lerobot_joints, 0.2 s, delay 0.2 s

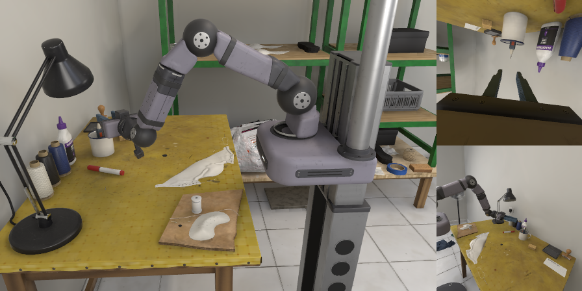R joints -1 52 101 -120 71 -23, 641 -212 175, 58 -81 -8, 81 58 0, 40. Torso joints 744. Camera 317 886 563, -4 -91 -42, -100 5 0
{"j1.pos": -1.2, "j2.pos": 52.4, "j3.pos": 101.3, "j4.pos": -119.8, "j5.pos": 71.2, "j6.pos": -22.6, "grip.pos": 31, "t1.pos": 744.3}

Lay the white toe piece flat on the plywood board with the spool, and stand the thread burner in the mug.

{"j1.pos": -1.6, "j2.pos": 52.0, "j3.pos": 101.7, "j4.pos": -119.3, "j5.pos": 71.5, "j6.pos": -22.7, "grip.pos": 31, "t1.pos": 744.3}
